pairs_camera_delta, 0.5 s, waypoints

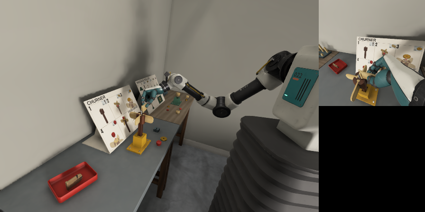R -79 -6 825, -33 91 -26, -93 -25 28, 2, tips 15 38 124, 24 54 125, 6 54 125, -10 43 56, -22 42 51. Base. Camera 563, 11 -92 -38

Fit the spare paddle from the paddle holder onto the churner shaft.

position x=+0 y=+7 z=+3 grip=-2 thumb thumb_x=+1 thumb_y=+12 thumb_z=-4 index index_x=-1 index_y=-6 index_z=-3 middle middle_x=+0 middle_y=-6 middle_z=-3 ring ring_x=+0 ring_y=+0 ring_z=+0 little little_x=+0 little_y=+0 little_z=+0 | base forward=+0 left=+0 turn_left=+0.0
